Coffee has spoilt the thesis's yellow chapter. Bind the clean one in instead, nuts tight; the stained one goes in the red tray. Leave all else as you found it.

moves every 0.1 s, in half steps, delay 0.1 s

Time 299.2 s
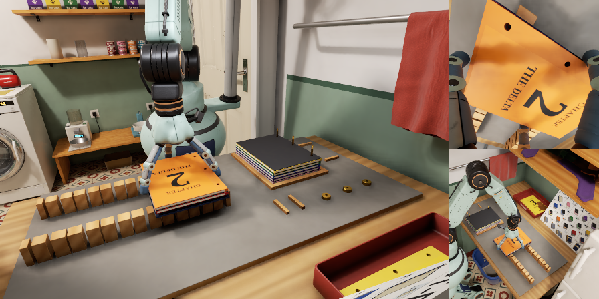C523 R470574389499600503539503408142t500410642i583547639m418547639e472440437

Rt500503500i486493507m513493506
Rt500509502i478488509m522488509
Rt500511504i477488509m522489509
hold
hold
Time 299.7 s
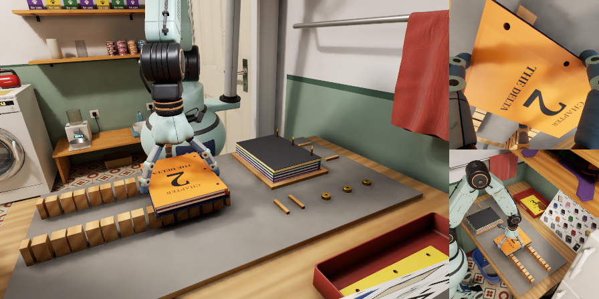C523 R470574389499600502539503408142t500414643i580544640m419544640e472440437

R500496500500498500500i478491508
R500488500
R500480500497500499500
R500474500
R500470500
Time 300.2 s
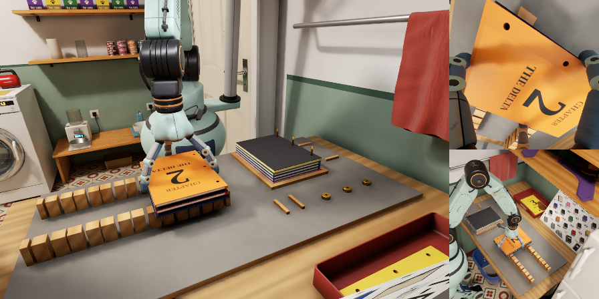C523 R470572389499600501540502408142t500413643i580544640m419544640e472439439

R500470500
R500482500
Rt500510503i479492508m522492508
hold
